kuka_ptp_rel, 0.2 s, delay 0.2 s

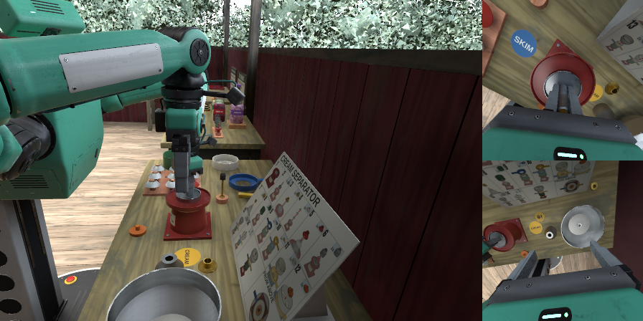R joints 147 66 -124 117 -63 98 -134, 445 -361 320, 0 -1 -100, 0 -100 1, 110. L joints 106 9 -105 109 101 -74 122, 440 -60 121, 0 0 -100, 44 -90 0, 17. Torso joints 498. Base. Camera 474 -854 537, 15 92 -37, 99 -13 6

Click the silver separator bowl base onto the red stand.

L: PTP_REL {A1 -0.07, A2 -0.13, A3 -0.05, A4 0.02, A5 -0.12, A6 0.09, A7 0.17}
L: GRIP(34.8)
